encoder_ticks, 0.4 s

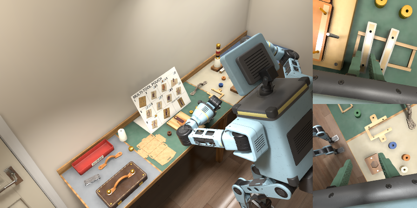R joints 110 60 -62 102 -78 96 -35, 505 -298 1023, 6 32 -95, 98 -21 -1, 60. L joints 95 24 -83 113 -130 97 90, 471 61 827, 33 4 -94, 9 -100 -1, 18. Torso joints 391. Base. Camera -365 1059 2213, 59 -43 -68, -66 -74 -11
3303,2733,1337,3203,1162,3142,1652,60,3129,2316,1108,3337,573,3153,3072,18,391,0,0,2048

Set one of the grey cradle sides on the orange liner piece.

3303,2733,1337,3204,1162,3142,1653,60,3167,2331,1152,3371,630,3199,3068,13,391,0,0,2048
